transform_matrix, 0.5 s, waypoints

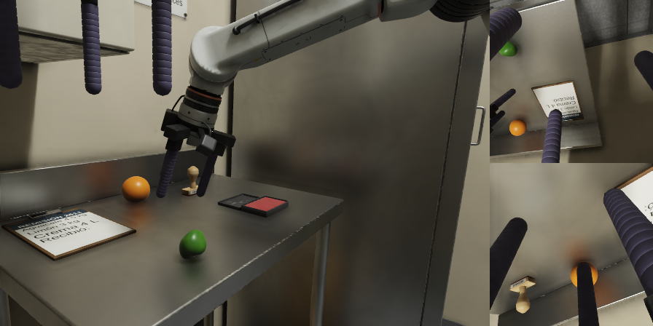R 752 -8 93, 31 8 -95, -29 96 -2, 82. L 601 235 264, 0 0 -100, 0 100 0, 116. Camera 309 401 246, 56 -81 -17, -82 -58 4
right matrix: -0.906 -0.285 0.313 0.752 -0.276 0.958 0.076 -0.008 -0.322 -0.018 -0.947 0.093; gripper: 0.082
left matrix: -1.000 0.000 -0.002 0.601 0.000 1.000 -0.001 0.235 0.002 -0.001 -1.000 0.264; gripper: 0.116

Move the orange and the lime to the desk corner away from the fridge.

right matrix: -0.651 -0.468 0.598 0.847 -0.518 0.849 0.100 -0.049 -0.555 -0.245 -0.795 0.085; gripper: 0.085
left matrix: -1.000 0.000 -0.001 0.600 0.000 1.000 0.000 0.235 0.001 0.000 -1.000 0.265
